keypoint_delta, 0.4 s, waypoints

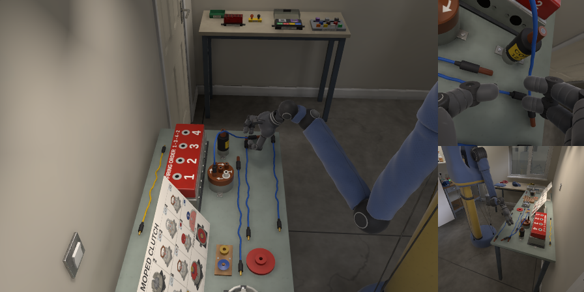R 119 1072 1262, -54 79 30, -11 -41 90, 32, tips 0 -28 159, 15 26 160, -15 26 160. Base. Camera 1193, -1 66 75, 100 1 0

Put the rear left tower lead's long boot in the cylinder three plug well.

R493534621595532455558554451t500500500i500500500m500500500 B500500500
